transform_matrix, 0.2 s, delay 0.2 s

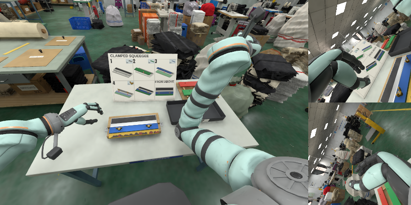R 426 -439 457, 86 -49 17, -40 -84 -38, 21, tips 13 22 105, 18 56 106, 4 55 105. L 445 82 205, 28 -46 -84, -53 66 -54, 22, tips 13 -22 105, 18 -56 106, 4 -56 105. Base. Camera 140 -27 565, 63 -25 -73, -32 -95 4
right matrix: -0.327 -0.401 0.856 0.426 -0.252 -0.836 -0.488 -0.439 0.911 -0.375 0.172 0.457; gripper: 0.021; thumb: 0.013 0.022 0.105; index: 0.018 0.056 0.106; middle: 0.004 0.055 0.105
left matrix: -0.802 -0.526 0.283 0.445 -0.595 0.659 -0.460 0.082 0.056 -0.538 -0.841 0.205; gripper: 0.022; thumb: 0.013 -0.022 0.105; index: 0.018 -0.056 0.106; middle: 0.004 -0.056 0.105
base: 0.000 0.000 0.000

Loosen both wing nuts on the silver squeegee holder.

right matrix: -0.326 -0.401 0.856 0.426 -0.251 -0.836 -0.487 -0.439 0.911 -0.374 0.172 0.457; gripper: 0.003; thumb: 0.014 0.040 0.100; index: 0.017 0.044 0.102; middle: 0.004 0.048 0.103
left matrix: -0.810 -0.497 0.311 0.443 -0.586 0.690 -0.425 0.083 -0.003 -0.527 -0.850 0.203; gripper: 0.003; thumb: 0.014 -0.040 0.100; index: 0.017 -0.043 0.102; middle: 0.004 -0.048 0.104
